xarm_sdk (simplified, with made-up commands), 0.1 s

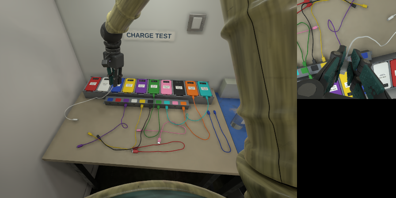R 732 35 1048, -10 10 -99, 72 70 0, 14. Base. Camera 130 -16 1496, 70 -14 -70, -19 -98 0
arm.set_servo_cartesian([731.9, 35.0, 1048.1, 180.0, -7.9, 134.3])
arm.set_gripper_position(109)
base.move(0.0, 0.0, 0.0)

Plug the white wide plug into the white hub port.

arm.set_servo_cartesian([728.7, 9.0, 1001.3, 180.2, -7.2, 150.1])
arm.set_gripper_position(0)
